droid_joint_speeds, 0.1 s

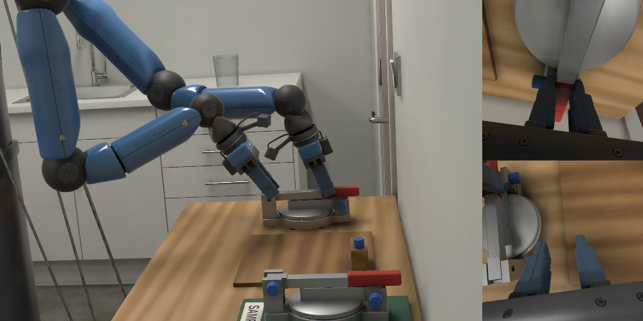R joints -12 -6 118 -12 -79 -161, 508 -167 114, 56 -8 -82, -14 -99 0, 32. L joints -30 38 54 -8 -74 23, 649 -81 78, 34 -5 -94, 14 99 0, 20. Torso joints 765. Base. Camera 324 -1852 584, 7 97 -23, 99 -9 -7

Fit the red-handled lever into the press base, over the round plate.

[0.01, 0.01, -0.01, 0.00, 0.00, 0.00, 0.66, 0.00, 0.01, -0.04, 0.00, 0.03, 0.00, 1.00, 0.000, 0.000, 0.000, 0.00]
